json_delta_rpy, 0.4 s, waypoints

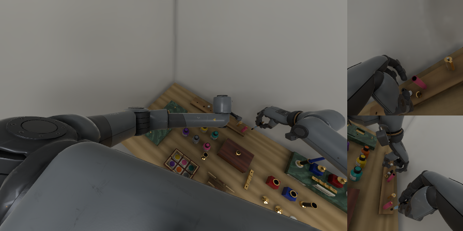R 516 -265 165, 1 -1 -100, 73 69 0, 2, tips 17 37 123, 24 55 125, 6 56 124, -14 43 57. L 582 -99 78, 1 -1 -100, -97 23 -1, 12, tips 18 -27 107, 26 -66 109, 6 -44 75, -13 -40 67. Base. Head 20 60. Camera 113 22 730, 47 17 -87, 34 -94 0

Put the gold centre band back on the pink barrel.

{"right": {"position": {"x": -0.1, "y": 0.1, "z": 0.2}, "grip": 0.00, "thumb": {"thumb_x": 1.0, "thumb_y": 8.5, "thumb_z": -2.3}, "index": {"index_x": 0.1, "index_y": -4.6, "index_z": -1.4}, "middle": {"middle_x": 0.0, "middle_y": -6.8, "middle_z": -3.8}, "ring": {"ring_x": 0.1, "ring_y": 0.1, "ring_z": 0.0}}, "left": {"position": {"x": 0.1, "y": 1.0, "z": -63.5}, "rotation": {"roll": 0.5, "pitch": 0.2, "yaw": 0.0}, "thumb": {"thumb_x": 0.0, "thumb_y": -0.2, "thumb_z": -0.5}, "index": {"index_x": -0.1, "index_y": -0.2, "index_z": 0.1}, "middle": {"middle_x": 0.0, "middle_y": 0.0, "middle_z": 0.3}, "ring": {"ring_x": -0.2, "ring_y": -0.1, "ring_z": -0.8}}, "head": {"pan": -0.1, "tilt": -0.1}}
